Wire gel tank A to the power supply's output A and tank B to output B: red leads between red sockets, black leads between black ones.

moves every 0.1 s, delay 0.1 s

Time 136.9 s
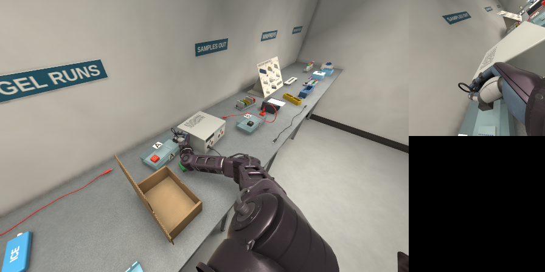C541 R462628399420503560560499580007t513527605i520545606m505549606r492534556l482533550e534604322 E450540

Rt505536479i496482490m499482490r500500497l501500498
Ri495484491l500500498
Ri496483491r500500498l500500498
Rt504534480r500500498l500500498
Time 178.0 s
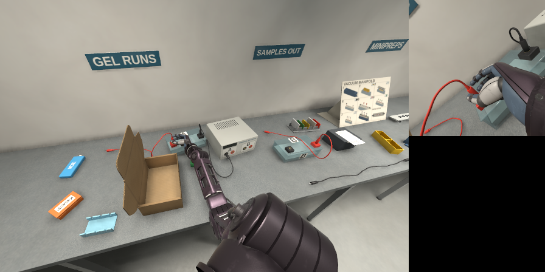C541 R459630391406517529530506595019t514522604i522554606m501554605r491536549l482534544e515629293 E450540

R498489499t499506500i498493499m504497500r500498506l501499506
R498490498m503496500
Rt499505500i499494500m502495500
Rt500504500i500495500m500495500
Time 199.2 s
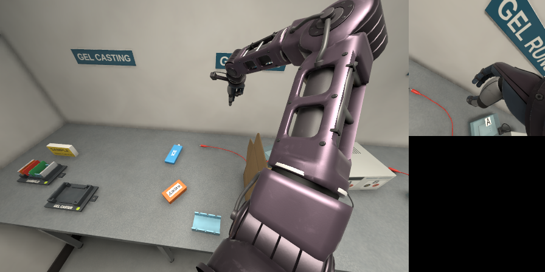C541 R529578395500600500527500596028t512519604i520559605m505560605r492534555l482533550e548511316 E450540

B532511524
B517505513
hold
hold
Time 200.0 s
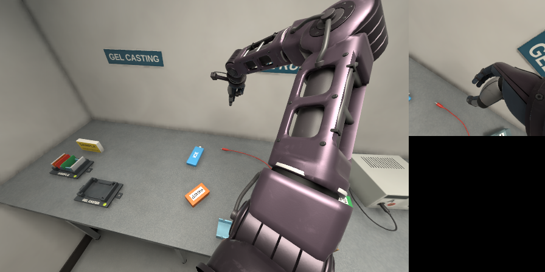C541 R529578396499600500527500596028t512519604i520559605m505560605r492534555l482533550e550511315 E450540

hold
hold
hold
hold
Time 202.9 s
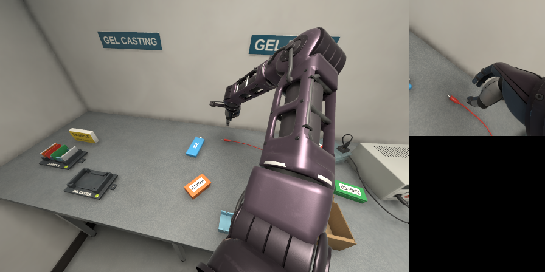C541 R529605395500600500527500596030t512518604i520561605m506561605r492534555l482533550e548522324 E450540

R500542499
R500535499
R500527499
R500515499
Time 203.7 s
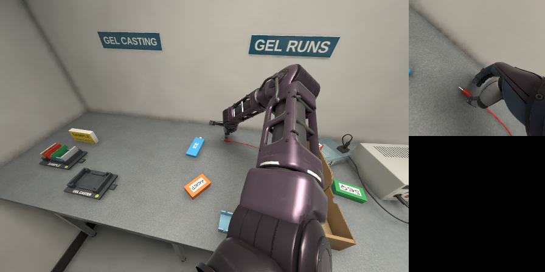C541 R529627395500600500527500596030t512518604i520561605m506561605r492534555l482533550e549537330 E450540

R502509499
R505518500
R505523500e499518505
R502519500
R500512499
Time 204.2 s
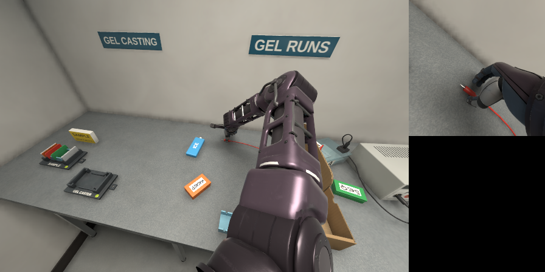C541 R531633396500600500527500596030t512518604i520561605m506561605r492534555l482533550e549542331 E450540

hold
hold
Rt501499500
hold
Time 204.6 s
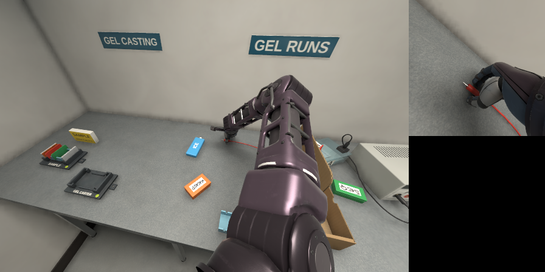C541 R531635396500600500527500596030t512518604i520561605m505561605r492534555l482533550e549544332 E450540

hold
R500501498t501499500i500501500
Rt501504500i500495500m500495500
hold
Rt500504500i500495500m500495500
Rt500504500i500494500m500495500
Rt500504500i500494500m500495500
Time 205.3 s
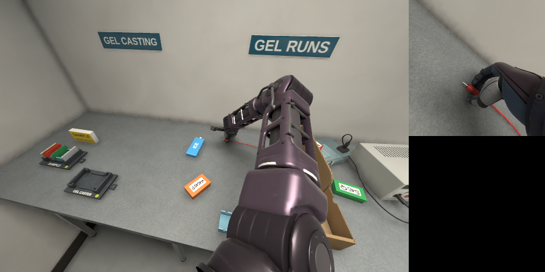C541 R531635396500600500527500596023t513521604i520557605m505556605r492534555l482533550e549544332 E450540

Rt500504500i500494500m500495500
R499501498t500504500i500493499m500495500
R499501498t500504500i500493499m500495500
R499501498499499499500t500504500i500494500m500495500
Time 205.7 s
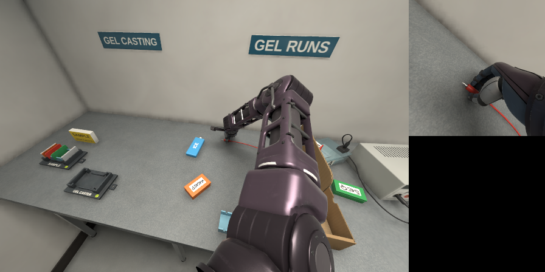C541 R531635396500600501527500596012t513526604i520551606m506550605r492534555l482533550e549544332 E450540

Rt500501500i499499500m500499500
Rt501506498i499498499m499498498r500500499l500500499
Rt501511496i499496497m499496497r500500497l500500498
Rt501512496i499495498m500495497l501500498
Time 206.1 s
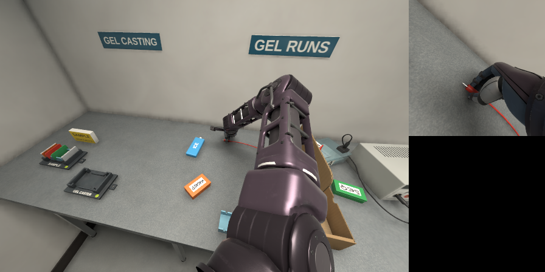C541 R530635396500600500526500597010t513526605i520549606m505549606r492534555l482533550e549543332 E450540

Ri499494498m500494498r500500498l501501498
Rr500500498l501501498
Rr500500498l500500498
Rr500500498l500500498
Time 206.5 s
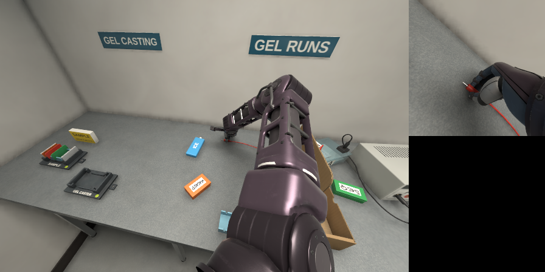C541 R530635396500600500526500597008t513527604i520549605m505548605r492534552l483533547e549543332 E450540

hold
Rr500500498l500500498
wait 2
Rr500501499l500501499
R500500498
R500496498
R500490499
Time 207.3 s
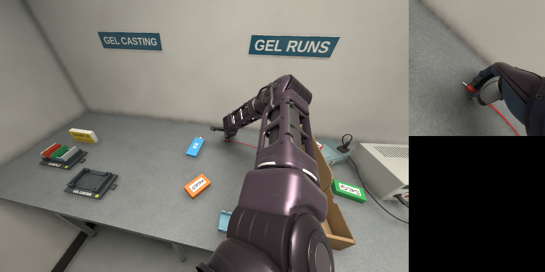C541 R530635396501600500526500597008t513527604i520548605m505548605r492534548l482534543e549543332 E450540

R499475499r499501499l500501499
R499460499
R499445499e497458487
R500440498e495455485
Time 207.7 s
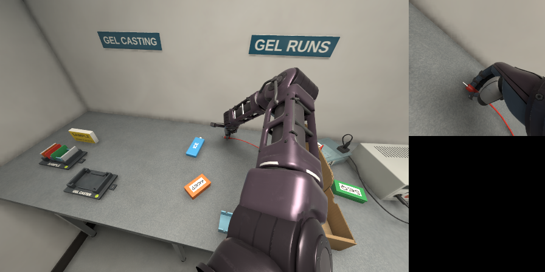C541 R530628396500600500526500597008t513527604i520548605m505548605r491535547l482535543e549537330 E450540

R500437499e495456482
R500437499e499462480
R500437499
R499436499
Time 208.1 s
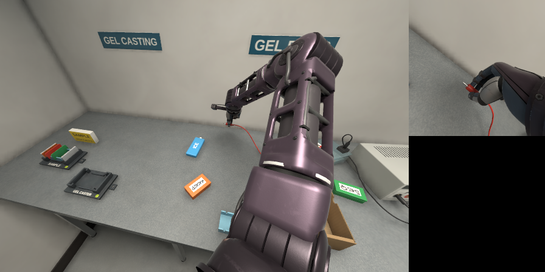C541 R530608396500600500526500597008t513527604i520548605m505548605r491535547l482535542e548521323 E450540

R499437499
R499440499
R499449499
R499462499e501490491
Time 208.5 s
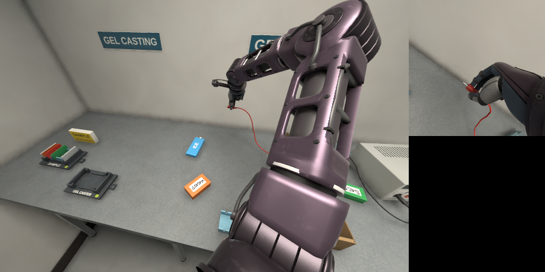C541 R530584396500600500526500597008t513527604i520548605m505548605r491535547l482535542e551512315 E450540

R499478499
hold
hold
hold
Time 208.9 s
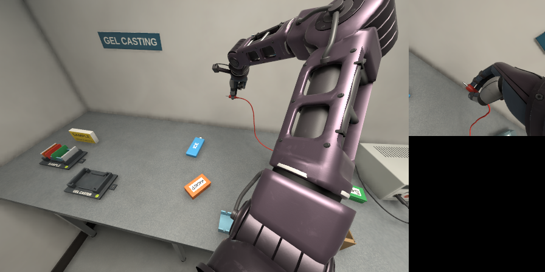C541 R530571396500600499526500597008t513527604i520548605m505548605r491535547l482535542e551509313 E450540

hold
hold
B499499496
B495496484
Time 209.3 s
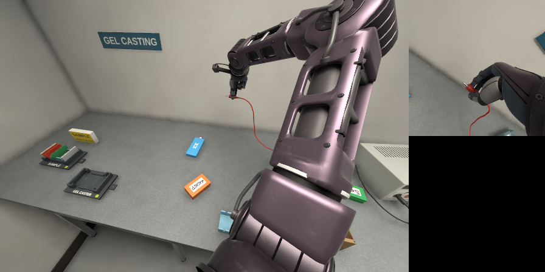C541 R530571396500600499526500597008t513527604i520548605m505548605r491535547l482535542e551509313 E450540

B489492467
B482488450
B478485439
B476483431
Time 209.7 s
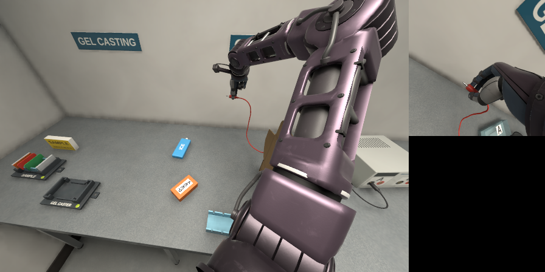C541 R531572396501600499526500597008t513527604i520548605m505548605r491535547l482535542e549509314 E450540

Rm499493497r500501500 B476484430
B477485434
B480487444
B485490457
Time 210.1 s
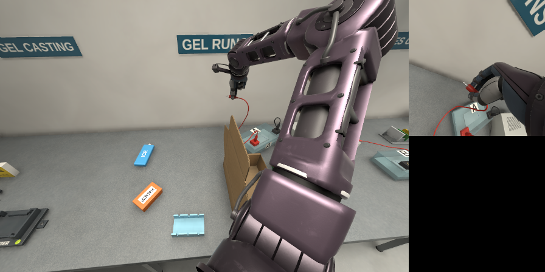C541 R530572396500600499526500597008t513527604i520548605m505548605r491536547l482535542e547509314 E450540

B492494475
B497497488
B497495486
B494490471
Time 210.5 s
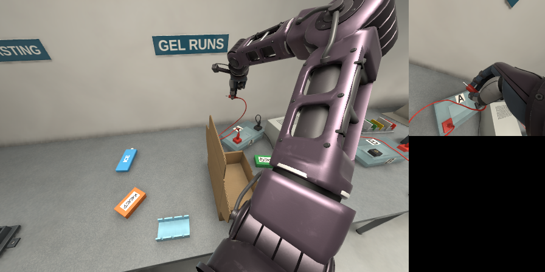C541 R530571396500600500526500597008t513527604i520548605m505548605r491536547l482535542e550509313 E450540

B489484454
B486479440
B484476432
B483475428
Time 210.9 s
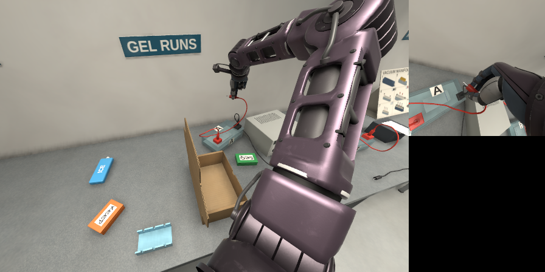C541 R531572396500600499526500597008t513527604i520548605m505548605r491536547l482535542e548510313 E450540

B484477433
B486480441
B489484453
B493490470
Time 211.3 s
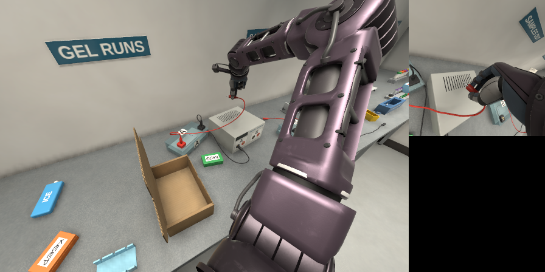C541 R530572396500600499526500597008t513527604i520548605m505548605r491536547l482535542e551509313 E450540

Rt500511497
hold
hold
hold
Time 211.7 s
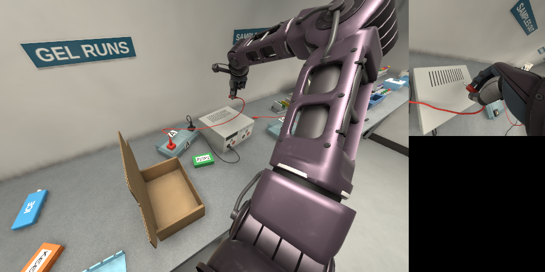C541 R530571395500600500526500597008t512527604i520548605m505548605r491536547l482535542e551509313 E450540

hold
hold
hold
hold
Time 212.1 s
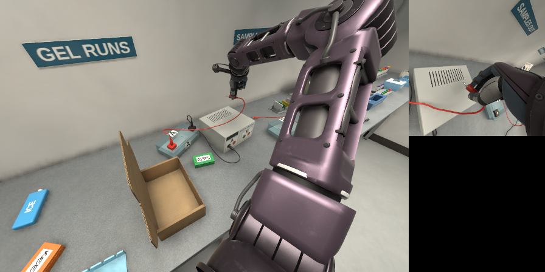C541 R530572396500600499526500597008t512527604i520548605m505548605r491536547l482535542e551509313 E450540

R501500488498502501500
R504501477497505502500
R508502460494509503500e515490480
R509502449492512504500e526495476
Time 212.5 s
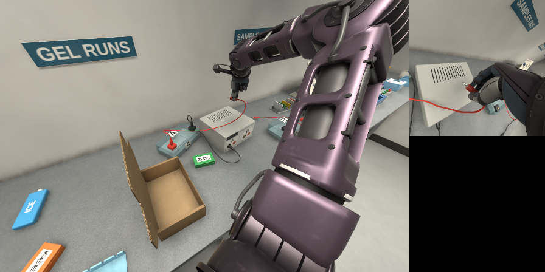C541 R531572392499600497528503596008t512527604i520548605m505548605r491536547l482535542e553508311 E450540

R511505443491514505500e533501474
R513509444490514505500e535507475
R516519448490514505500e529507478
R518528455489514505500
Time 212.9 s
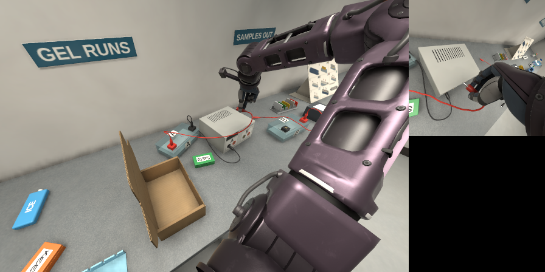C541 R536574370491599487545516588008t512527604i520548605m505548605r491536547l482535542e563507301 E450540

R521539466490514504500
R522547478491513504500
R523553488492511504500
R523554495493510503500
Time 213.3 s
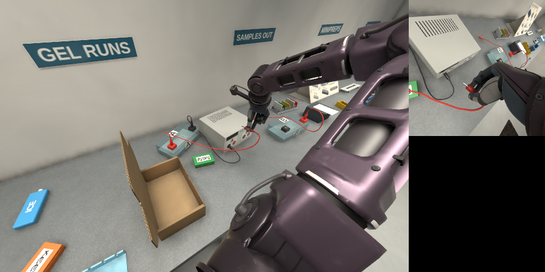C541 R543590359482596478558529576008t512527604i520548605m505548605r491536547l482535542e570510297 E450540

R523555498493509503500
R523554499494509503500
R523554499494509503500
R522552499495509502500
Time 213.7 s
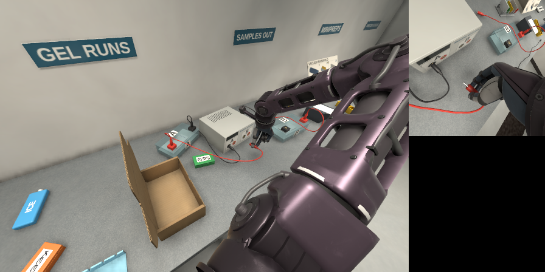C541 R552610357474592472565538566008t512527604i520548605m505548605r491536547l482535542e573519303 E450540

R519544499495507502500
R514533499497505501500
R507518499498503501500
hold
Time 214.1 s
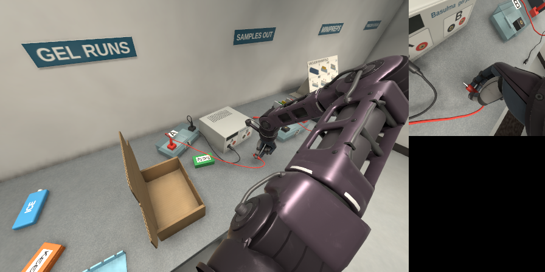C541 R558625357469590469569544558008t512527604i520548605m505548605r491536547l482535542e574529309 E450540

hold
R499499499
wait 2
R495499505
R489499511
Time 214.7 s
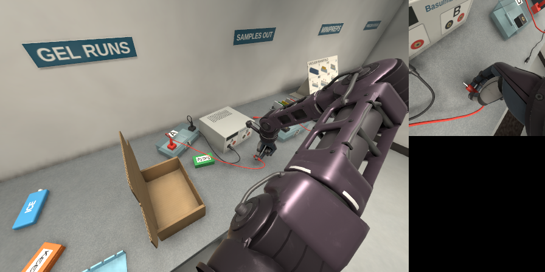C541 R559627357468590469569544557008t512527604i520548605m505548605r491536547l482535542e574530310 E450540

R482500519
R478500524
R476500527501500500500
R476500528
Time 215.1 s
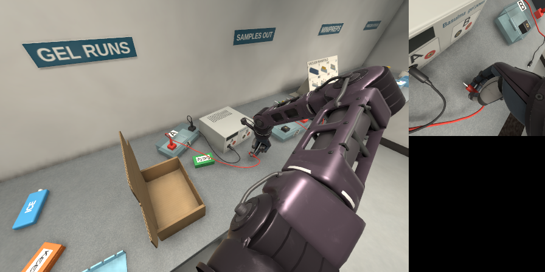C541 R554627363468590469569544557008t512527604i520548605m505548605r491536547l482535542e572535313 E450540

R479501524
R484502518
R489503512
R493502507
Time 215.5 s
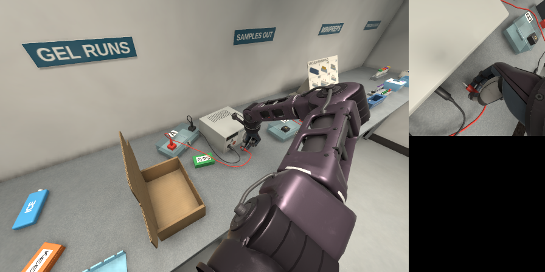C541 R546627372468590469569544557008t512527604i520548605m505548605r491536547l482535542e570543318 E450540

R496501503
hold
R499500499t499511497
hold
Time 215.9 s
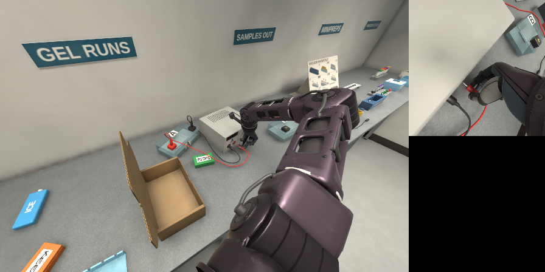C541 R545628375468590470569544557008t512527604i520548605m505548605r491536547l482535542e570546320 E450540

hold
hold
R497499503
R494499506
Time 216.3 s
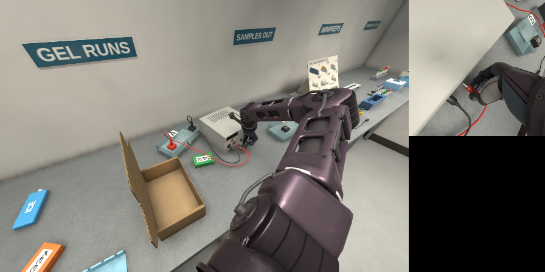C541 R545628374468590470569544557008t511527604i520548605m505548605r491536547l482535542e570546320 E450540

R493499507
R494499506
R495499505
R494499506t501512496m500494496
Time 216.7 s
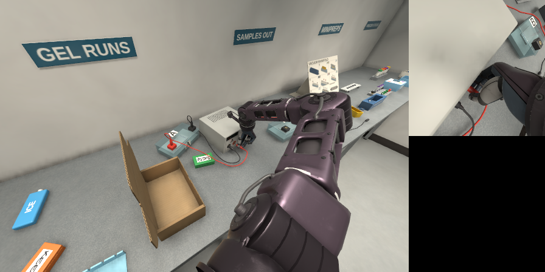C541 R543628377468590470569544557008t511527604i520548605m505548605r491536547l482535542e569549321 E450540

hold
hold
hold
hold
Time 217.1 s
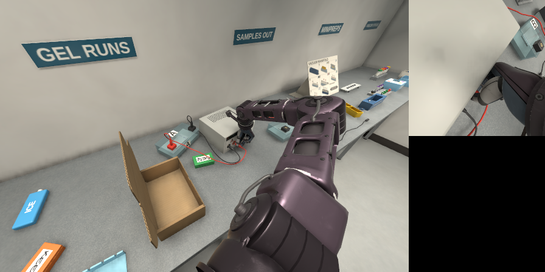C541 R542628379468590470569544557008t511527604i520548605m505548605r491536547l482535542e568551322 E450540

hold
R497500501t502516495i498491497m500491496
R496500503t503519493i498490496m500490495
R495499504i498489496m500489495
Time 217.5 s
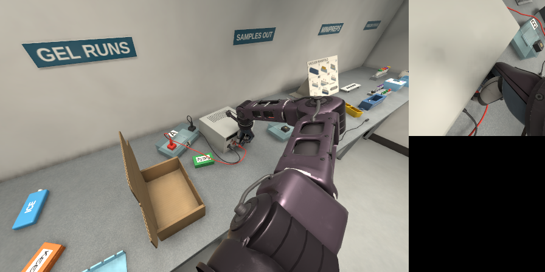C541 R542628379468590470569544557008t511528604i520548605m505548605r491536547l482535542e568551322 E450540

R494499504t503519493
R495499503
hold
hold
